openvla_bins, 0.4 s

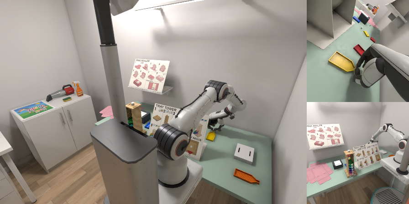R 493 232 1192, 5 91 42, -83 -19 52, 0, tips 25 52 155, 26 79 157, 9 62 105, -14 57 94, -30 55 84. Base. Camera 1561, -5 -91 -42

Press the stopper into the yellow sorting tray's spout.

128 136 132 128 128 128 0 128 132 128 128 126 128 128 128 128 128 128 128 128 128 128 128 128 128
